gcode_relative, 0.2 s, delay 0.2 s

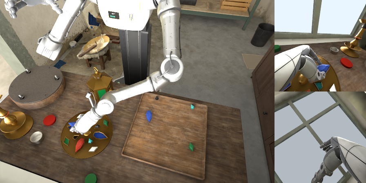R 595 -77 590, 73 67 -13, 67 -69 28, 104, tips 9 -10 133, 25 112 135, 7 113 135, -11 113 131. L 698 -80 44, -12 -68 -72, -99 15 2, 14, tips 15 -29 134, 16 -71 135, 7 -48 68, -11 -46 61. Base. Camera 995 356 806, -60 -19 -77, -28 96 -2

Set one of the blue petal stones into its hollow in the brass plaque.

T1 G91 G1 X-0.3 Y0.1 Z0.1
T2 G91 G1 X0.6 Y-0.7 Z-0.3 A0.0 B0.0 C0.0 S0.0
T2 M100 (thumb) -0.5 1.8 -0.1
T2 M100 (ring) 0.0 -1.2 -1.1
